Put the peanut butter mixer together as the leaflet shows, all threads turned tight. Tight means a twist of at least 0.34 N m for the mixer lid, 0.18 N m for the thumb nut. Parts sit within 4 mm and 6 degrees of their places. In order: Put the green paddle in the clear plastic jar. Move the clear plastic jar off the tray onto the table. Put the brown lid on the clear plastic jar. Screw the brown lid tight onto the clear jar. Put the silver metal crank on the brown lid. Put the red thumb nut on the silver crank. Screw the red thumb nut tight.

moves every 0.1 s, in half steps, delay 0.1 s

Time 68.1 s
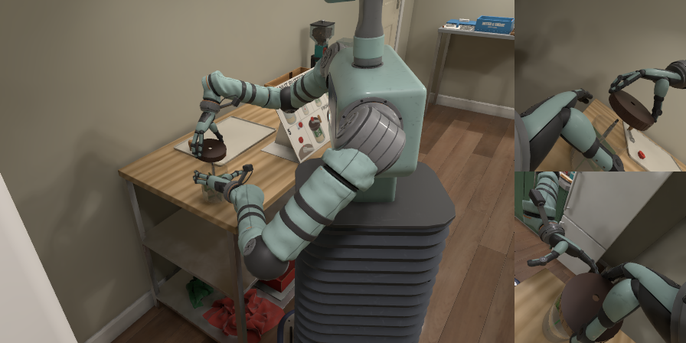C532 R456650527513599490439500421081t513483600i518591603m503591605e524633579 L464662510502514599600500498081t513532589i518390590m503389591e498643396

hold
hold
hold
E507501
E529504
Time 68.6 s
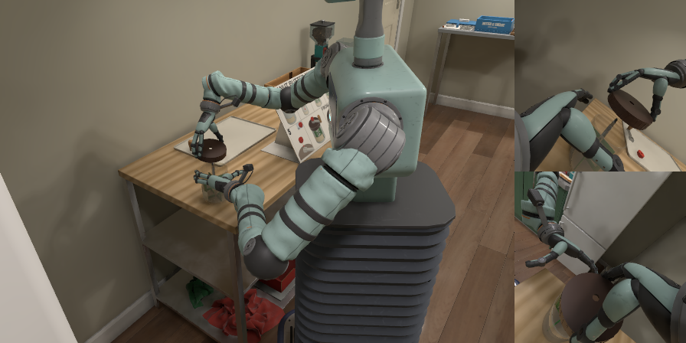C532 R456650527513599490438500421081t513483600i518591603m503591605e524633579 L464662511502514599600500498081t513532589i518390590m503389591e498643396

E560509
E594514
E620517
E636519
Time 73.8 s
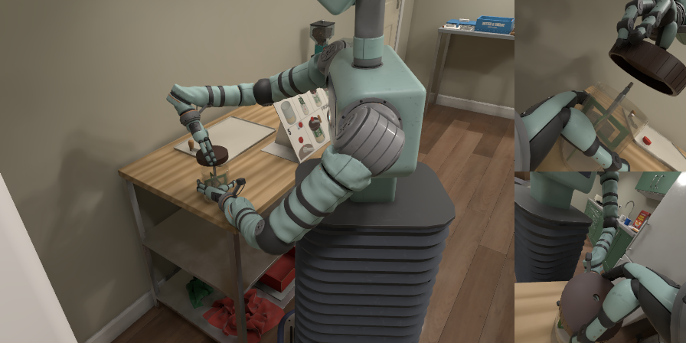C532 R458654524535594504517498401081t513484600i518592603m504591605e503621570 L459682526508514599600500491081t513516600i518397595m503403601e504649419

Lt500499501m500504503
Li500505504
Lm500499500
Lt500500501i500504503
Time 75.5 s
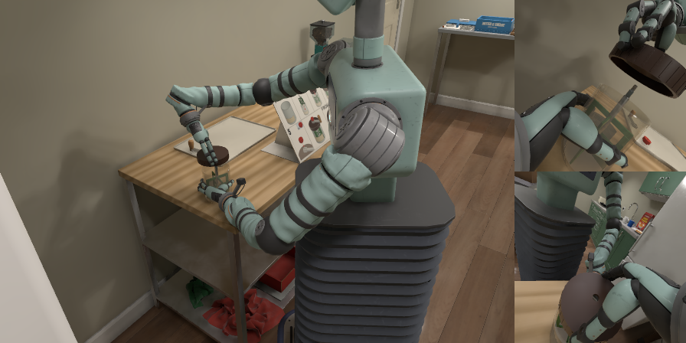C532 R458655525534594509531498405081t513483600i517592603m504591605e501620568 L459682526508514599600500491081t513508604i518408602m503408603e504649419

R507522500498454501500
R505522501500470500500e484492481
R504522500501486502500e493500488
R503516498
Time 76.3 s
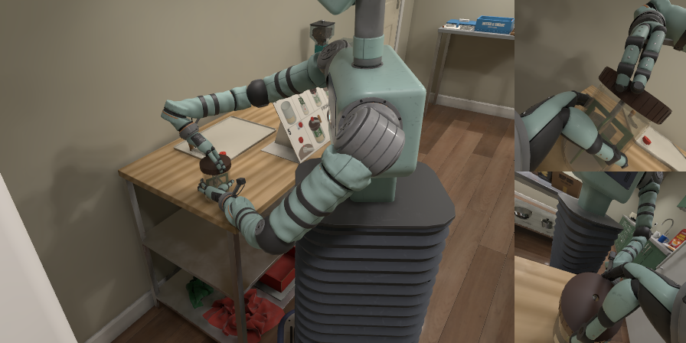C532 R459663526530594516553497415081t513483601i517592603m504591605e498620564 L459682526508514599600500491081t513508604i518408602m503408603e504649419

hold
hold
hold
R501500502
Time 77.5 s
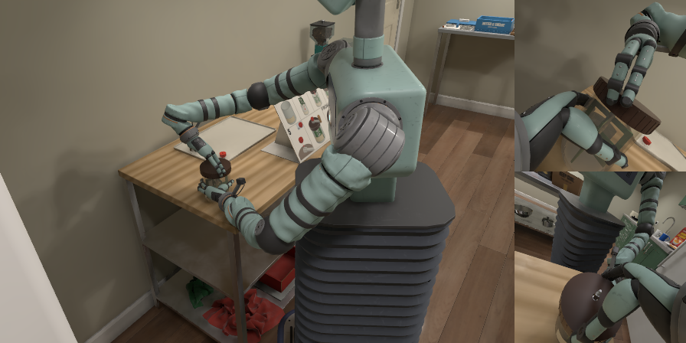C532 R459667527529594517553499415081t514484601i518592603m504592605e498622562 L459682526509514599600500491081t513508604i518408602m503408603e504648419

Rt496509502i499492502m500491501
hold
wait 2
R501502502500510500500t495514503i499489503m500490501
R501502502500520500500t495515503m500489501
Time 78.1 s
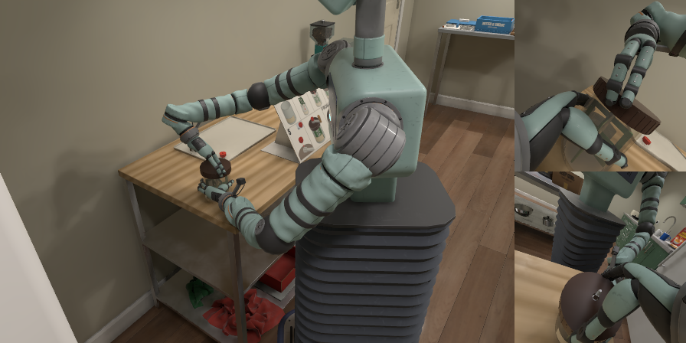C532 R459667526529594517552499415081t514484601i518592603m504591605e498622562 L459682526509514599600500491081t513508604i518408602m503408603e504648419

R501502502499526498500
R501502502499534498500t496515503i499488503
R499502503500560500500 Lt501479503
R500502504500586500500e569544540
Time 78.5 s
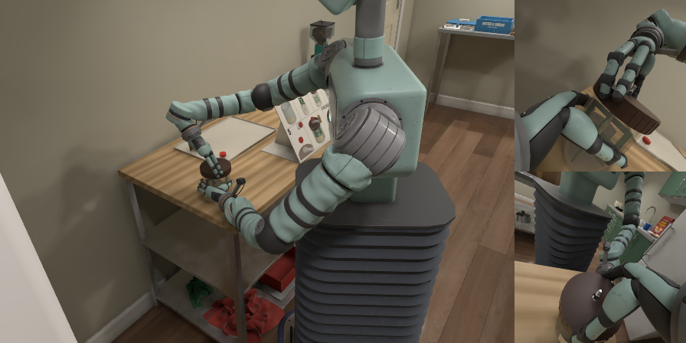C532 R459667526533594510531499405081t514484601i519592603m504591605e502624565 L459682526509514599600500491081t512508604i518408602m503408603e504648419

R501504506498604501500
R501504506498614501500
R504504507500618500500e612548535
R504504507498620501500e613548521
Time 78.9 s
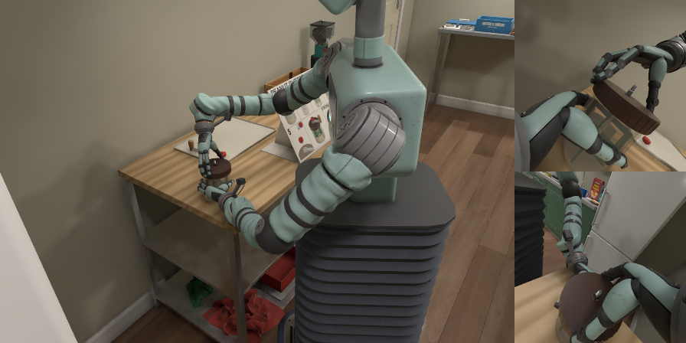C532 R458667527528594481445500417081t513484601i519592603m504591605e525636577 L459682526509514599600500491081t513508604i518408602m503408603e503648419

R506504506498620501500e605546507
R507504503500618500500e591548488
R508504502501618502500e574558456
R507504500499618503500
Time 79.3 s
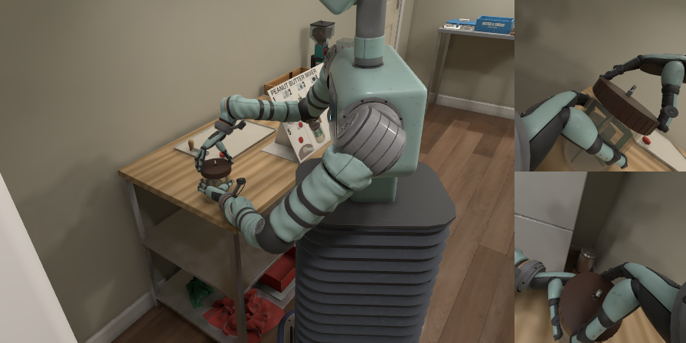C532 R458667527507594467402500479081t513484601i519592603m505591605e541643577 L460682526509514599600500491081t512508604i517408602m503408603e503648419

R506504499499618503500e536578385
R506504499501620502500 Lt501480503m500509502
R507504496502620499500e494556338
R506504494502612499500t498516504i498491503e475528373
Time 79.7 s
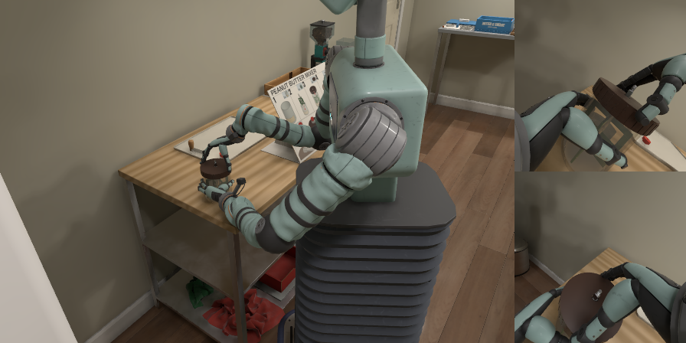C532 R459667528479594473422500563081t513483600i519591603m504590605e549658554 L460682526509514599600500491081t512508604i517408602m503408604e503648420

R504502495503570501500e477508435
R503502498503526501500
hold
hold
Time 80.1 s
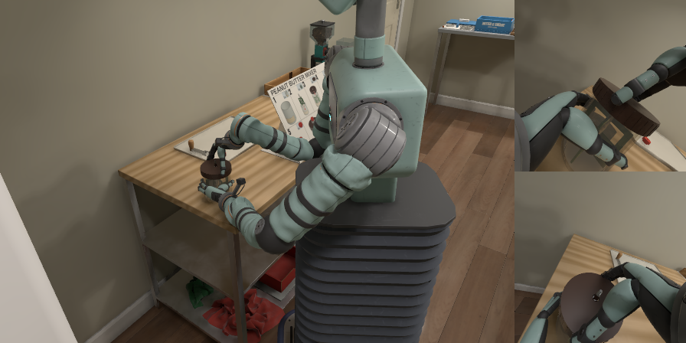C532 R459667528470594485454499589081t513483600i518591603m504591605e545662537 L459682526509514599600500491081t512509604i517408602m503409604e504648420

Rt499512503i499493502m500493501e498498513
R500502500t499504501i500498501m500498500
R500502500503498501500t500499500i500501500m500501500e496496521
R500502500501494502500t500498499m500501499e496496528
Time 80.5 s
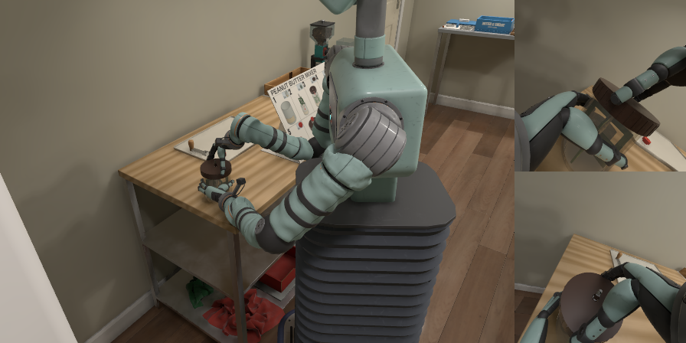C532 R459668528470594485454499589081t513482600i518592603m504592605e544661539 L459682526509514599600500491081t512509604i517408602m503409604e503648420

R500502500500488500500t499498499i500502499m500502499e499494533
R500500500502480499500t498499498i500503498m500502498
R500498500502468496500t498497498i500509495m500507496
R500498500504452495500t502493494i500512492m500509494
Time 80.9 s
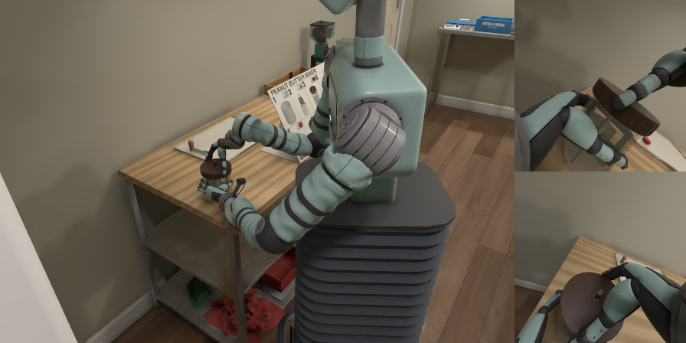C532 R459668528474595482441499581081t513479598i518595602m504595603e545660547 L459682526508514599600500491081t513509604i518408602m503409604e504648419

R497498499506424494500t500494494i500511491e495454620
R496498500508396493500t498497496i500508494
R496496500509384495500t498502501i500502498
R497494499508382498500i500498501
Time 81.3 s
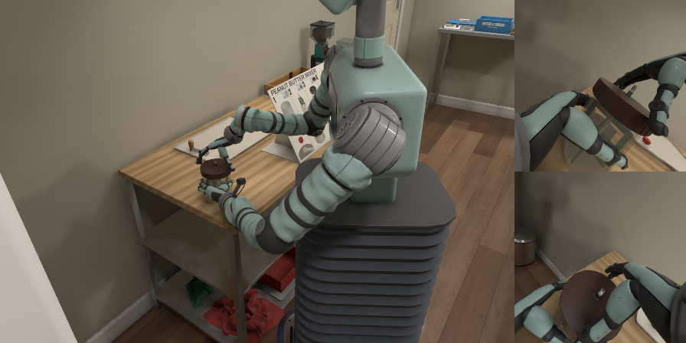C532 R458669528494597477403499523081t513473593i518605595m504602598e543646574 L459682526508514599600500491081t513509604i518408602m503409604e504648419

R498494497507382500500e468414580
R498494497508382502500t500501501
R498494497508384505500t500501501e445448521
R498494497506382506500
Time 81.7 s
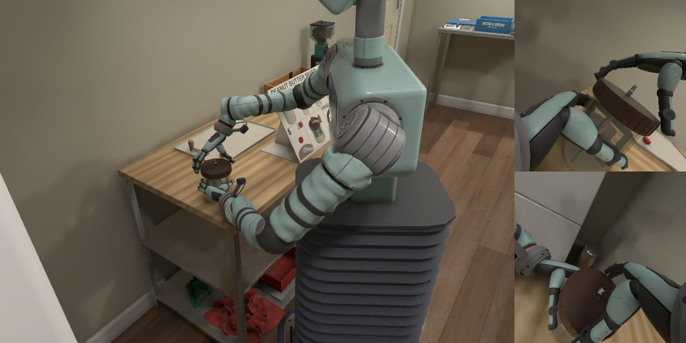C532 R458669528509598485414500448081t513476596i518602596m504602598e537632585 L459682526508514599600500491081t513509604i518408602m503409604e504649419

R499494494504382507500e428480478
R500496493502382508500
R503496493501382509500
R503496493499382510500
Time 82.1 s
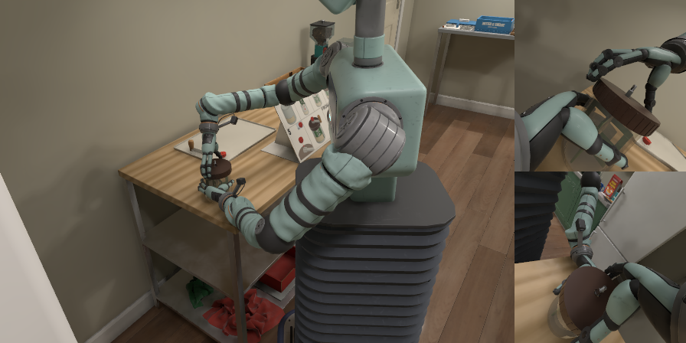C532 R458669528511599498486500401081t513477596i518602596m504602598e522627582 L459682526508514599600500492081t513509603i518408602m503409604e504648419

R504496495499382510500
R505496497496382509500
R503496498495382508500
R503496498495390508500
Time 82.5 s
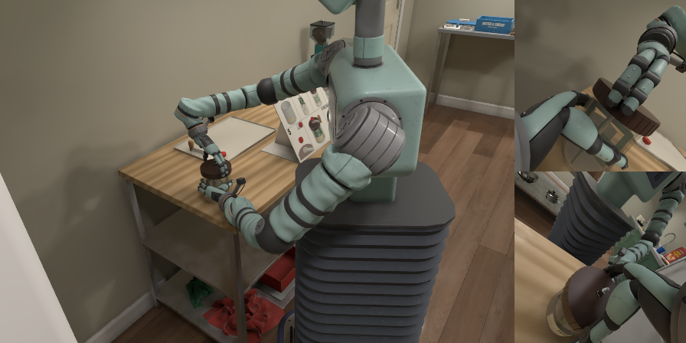C532 R458669528503600501568499426081t513477596i518602596m504602598e506622573 L459682526508514599600500491081t513509603i518408602m503409604e504648419

R502496499498432504500
R502496499500476500500
hold
hold
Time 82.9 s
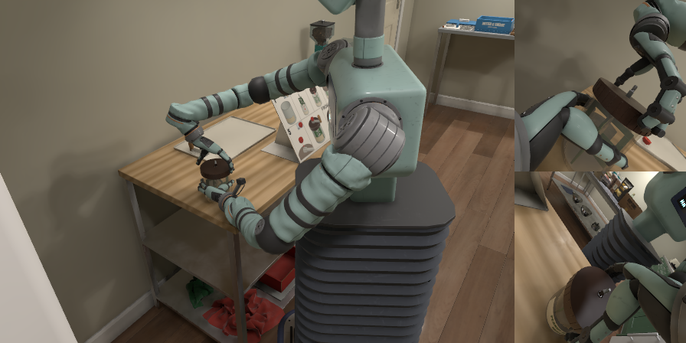C532 R458669528500600500592499460081t513477596i518602596m504602598e499618567 L459682526508514599600500491081t513509603i518408602m503409604e504648419

R503498498t500502501i500496503m500497502
Rt500505503i500493504m500495504
Ri500493504m500495503
R503496498500502500500i500498501m500494503
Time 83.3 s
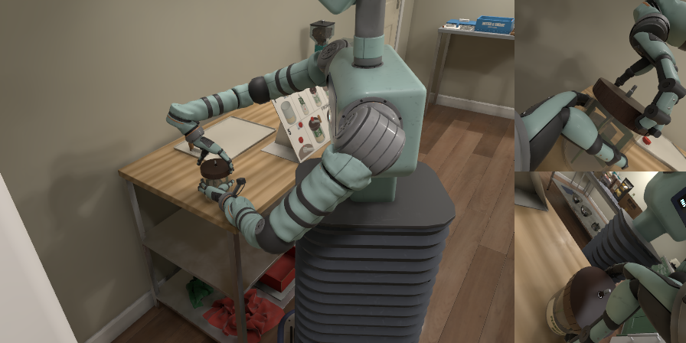C532 R459669528501600500592499460081t513479598i518599599m504599600e499618567 L459682526508514599600500491081t513509604i518408602m503409604e504648419

R503496498501506502500t500503501m500494503
R502498499501512502500t500502501m500497502
R500498500500522500500t500502501m499500499e511514503
R500498500500532500500t500502501
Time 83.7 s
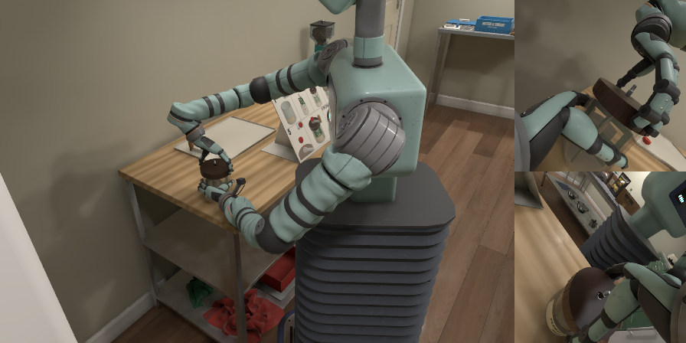C532 R459669528500600500587500451081t512483600i518598599m504596602e501620568 L459682526509514599600500491081t513509604i518408602m503409604e504648419

R501498497500536500500t500503501
R502498499500540500500t500503502
R503498498500568500500t501503501i500495502m500498501
R503498498500600500500t501513503i499489504m500494502
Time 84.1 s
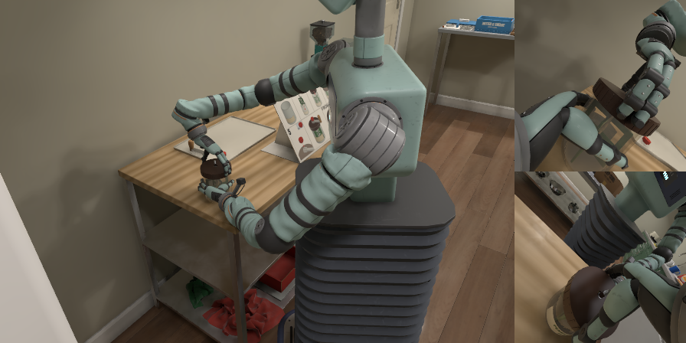C532 R459669528500600500570500429081t512485601i518598599m503597601e504622571 L459682526509514599600500491081t513509603i518408602m503409604e504648419

R504498500501614502500t501523504i499483505m500491502
R503498501499616503500t501525504i499483505m500490502e589536542
R502498499498618501500i499483505
R503498498500618500500e580528524
